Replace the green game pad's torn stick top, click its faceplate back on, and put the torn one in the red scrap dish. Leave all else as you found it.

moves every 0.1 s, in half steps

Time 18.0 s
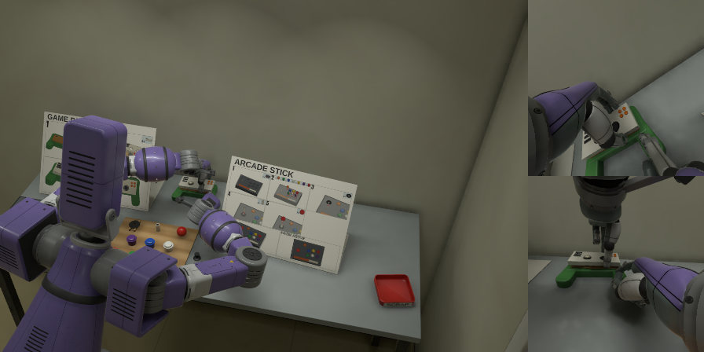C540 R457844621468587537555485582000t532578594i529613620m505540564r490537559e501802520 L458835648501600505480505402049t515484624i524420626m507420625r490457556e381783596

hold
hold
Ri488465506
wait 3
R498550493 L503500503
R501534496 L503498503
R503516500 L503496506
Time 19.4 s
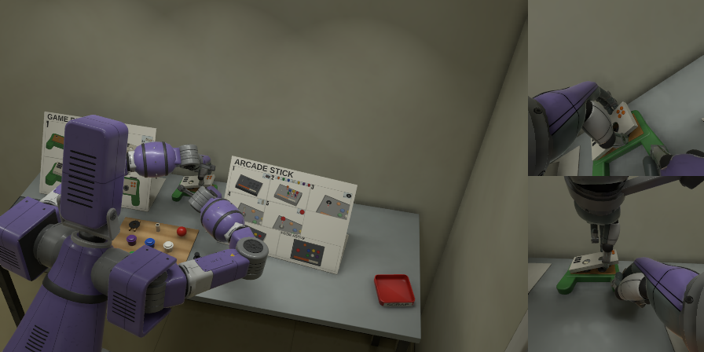C540 R458837621466589529555494583000t532578594i517580626m505540564r490537559e501796522 L458830648501600505480505402049t516485624i523420625m507420625r490457556e381780597

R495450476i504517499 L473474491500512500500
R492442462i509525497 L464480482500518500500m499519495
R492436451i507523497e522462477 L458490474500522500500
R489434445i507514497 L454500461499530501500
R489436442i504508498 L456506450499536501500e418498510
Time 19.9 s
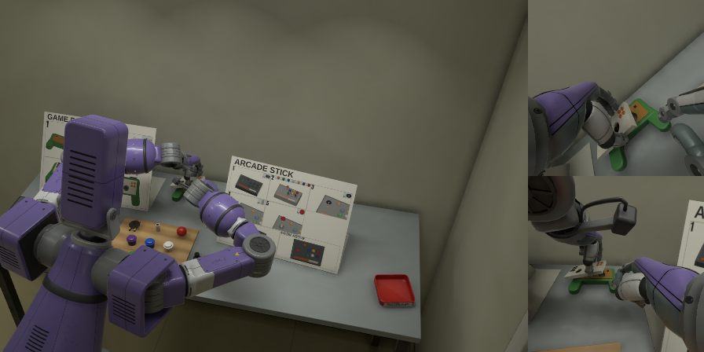C540 R455820609465589528555496583000t532578594i527607623m505540564r490537559e506787517 L448826641502600505459506409048t515484624i524420626m507423625r490457556e364778601

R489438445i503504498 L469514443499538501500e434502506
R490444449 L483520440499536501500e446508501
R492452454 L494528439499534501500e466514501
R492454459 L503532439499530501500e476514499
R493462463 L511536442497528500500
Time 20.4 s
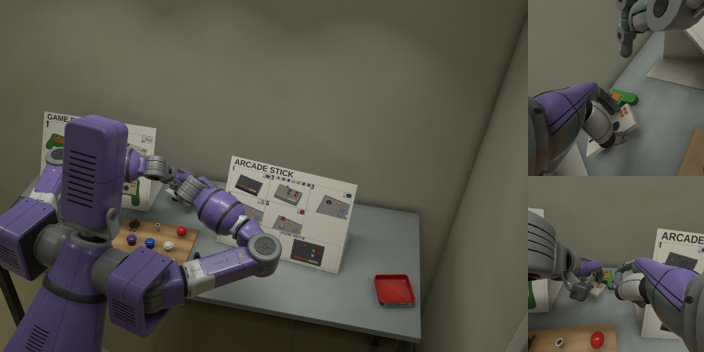C540 R453807598465589528556496583000t532578594i529610621m505540564r490537559e510780511 L445831626502600505435505424044t515481624i523423625m507421626r490457556e351780602

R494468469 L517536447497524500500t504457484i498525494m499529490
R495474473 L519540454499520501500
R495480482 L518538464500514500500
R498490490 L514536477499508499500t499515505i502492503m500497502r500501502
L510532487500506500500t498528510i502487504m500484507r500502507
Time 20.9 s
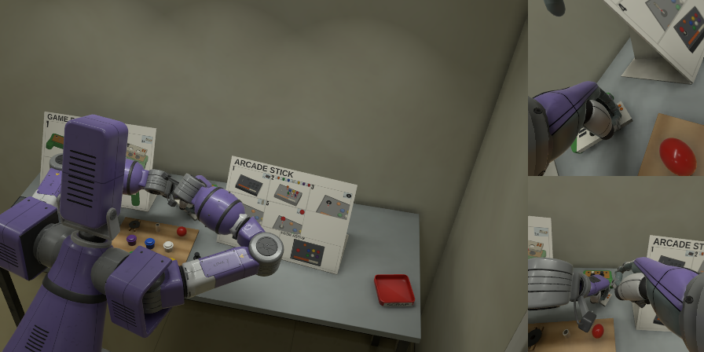C540 R452801591465590528555496583000t532578594i529610621m505540564r490537559e511776509 L449840615504600504423505436000t517456619i522441622m506442621r490458557e353785601

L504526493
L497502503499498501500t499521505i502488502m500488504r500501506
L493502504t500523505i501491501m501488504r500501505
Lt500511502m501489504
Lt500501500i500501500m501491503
